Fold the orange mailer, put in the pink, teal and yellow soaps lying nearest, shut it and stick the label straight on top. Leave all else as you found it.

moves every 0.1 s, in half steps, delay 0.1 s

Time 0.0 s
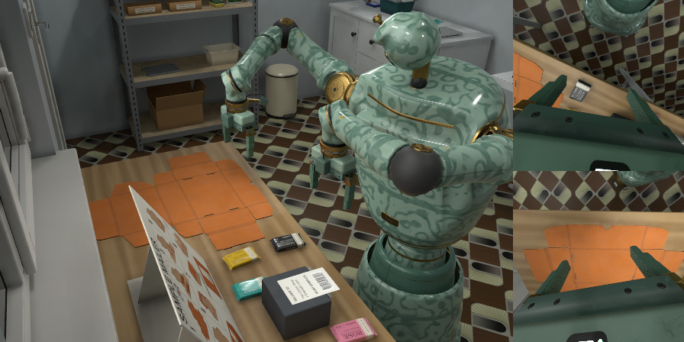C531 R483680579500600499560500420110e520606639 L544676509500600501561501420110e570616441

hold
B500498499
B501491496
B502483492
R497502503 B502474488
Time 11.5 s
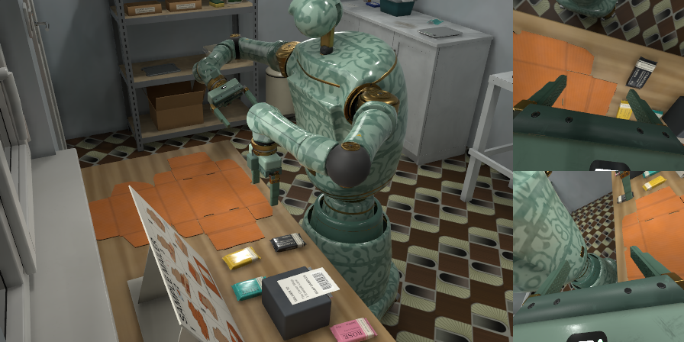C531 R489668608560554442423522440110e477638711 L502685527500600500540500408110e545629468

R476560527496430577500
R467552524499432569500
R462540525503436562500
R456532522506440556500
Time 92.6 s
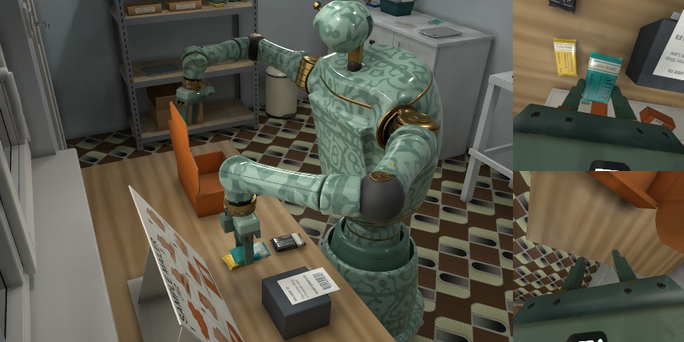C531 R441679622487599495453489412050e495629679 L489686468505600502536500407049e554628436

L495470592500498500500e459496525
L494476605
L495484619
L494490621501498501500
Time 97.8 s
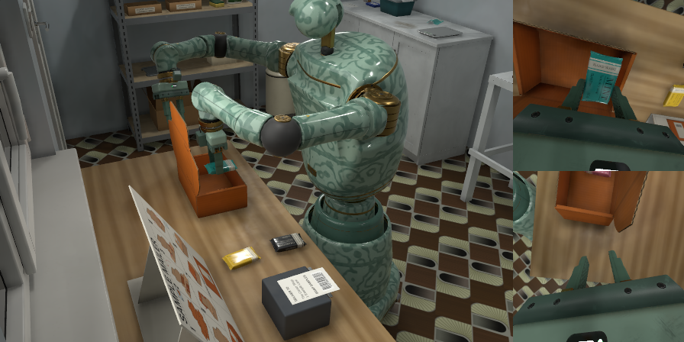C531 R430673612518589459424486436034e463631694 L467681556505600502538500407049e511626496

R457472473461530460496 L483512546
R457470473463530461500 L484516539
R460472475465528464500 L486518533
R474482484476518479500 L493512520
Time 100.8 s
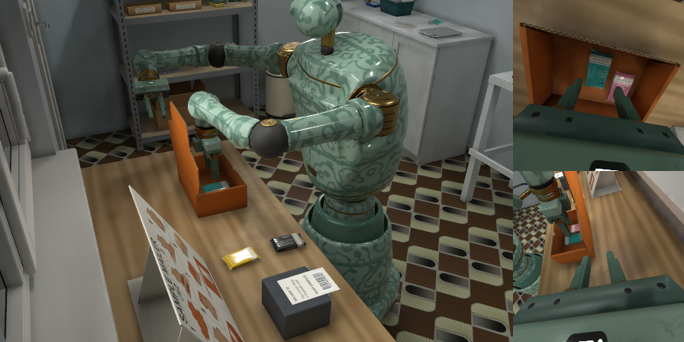C531 R419666605529560425407499463030e461639690 L463689566505600502538500407058e505633507

L528480433494496513500
L536486412491496519500
L541488394490494520503
L545492387490492520500e583494411
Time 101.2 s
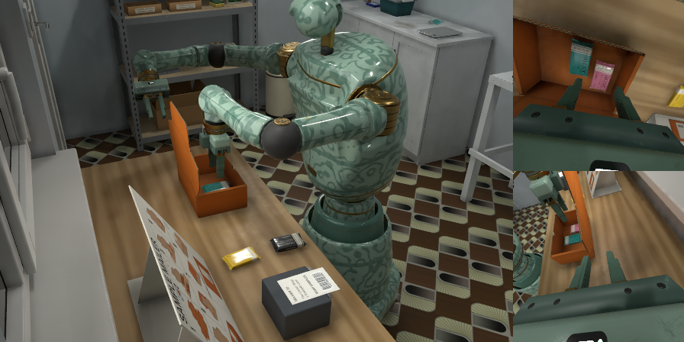C531 R419666605529560425407500463030e461639690 L468683552494600498540500408058e513628494

L545496387491492516500e589504416
L544498391495494509500e591502429
L538504395497494503500
L536512398499494501500
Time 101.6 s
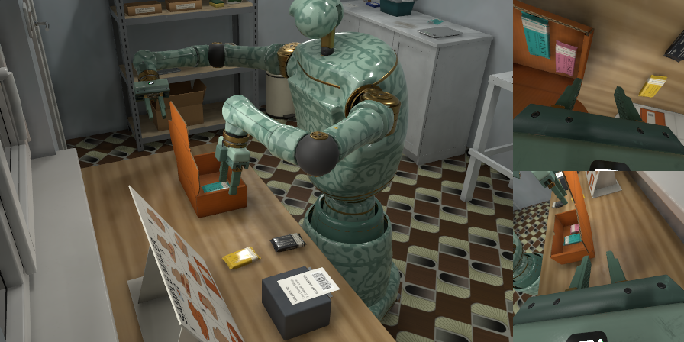C531 R419666605529560426407500463030e461639690 L477682528482598492544501410061e532627475

L534524396499492499500
L531532394499492499500
L528538391499492499500
L530544389499492499500
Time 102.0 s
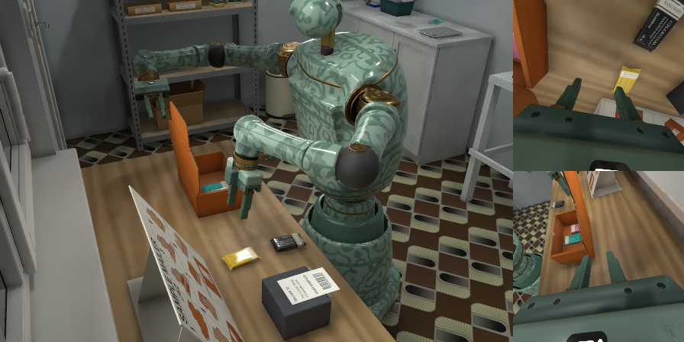C531 R419666605529560425407500463030e461639690 L485688502482598490549501413061e556631464

L524536414
L511516458
hold
hold
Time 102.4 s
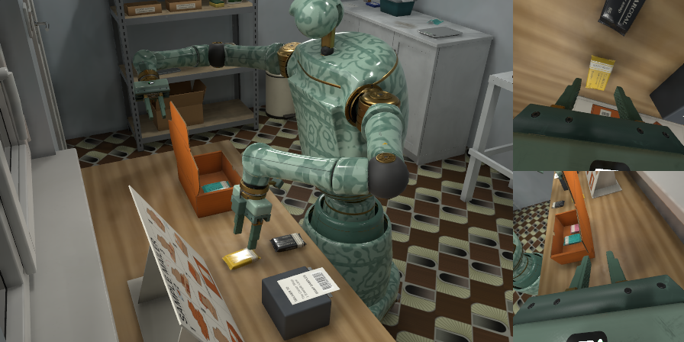C531 R419665605529560426407499463030e461639690 L488694488483598490552500414061e564633463

hold
hold
hold
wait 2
L496536499500498503500
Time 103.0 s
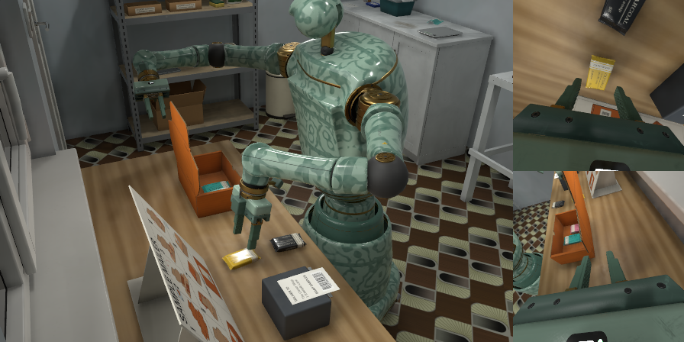C531 R419666605529560425407499463030e461639690 L488694488483598489552500414061e563633463

L490570496500496503500
L491568495
L497544497
L500520500
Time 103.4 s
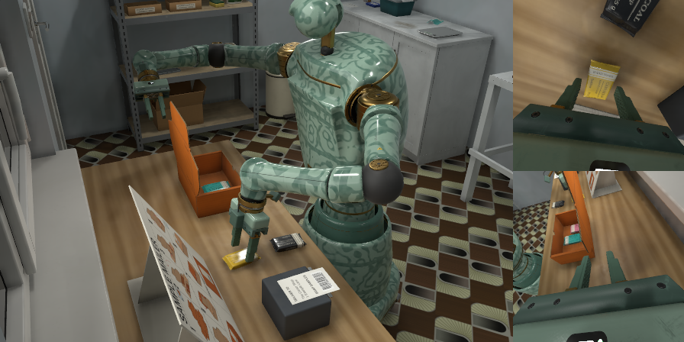C531 R419666605529560426407500463030e461639690 L486706487482598489553500415061e561638463

hold
hold
L500498500500500500481
hold
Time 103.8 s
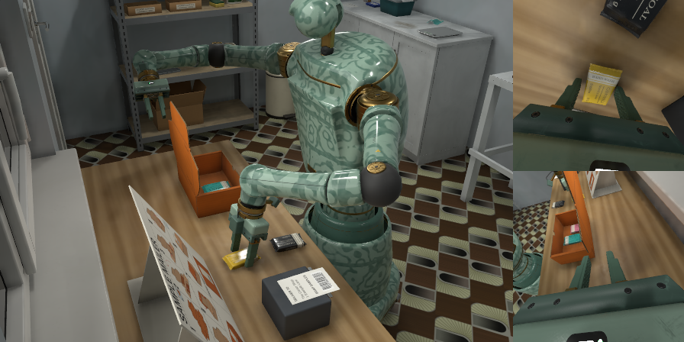C531 R419666605529560425407499463030e461639690 L486708487482598489553500415061e561638463

hold
hold
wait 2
L507454507500500500490
L511412515499502499500
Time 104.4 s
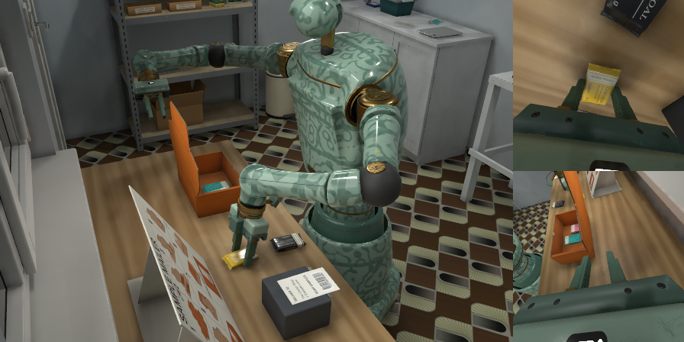C531 R419666605529560426407500463030e461639690 L486707487482598489553500415049e562637463

L505410539500504497500
L495430565500506497500
L482446594500506500500
L472454615500508500500
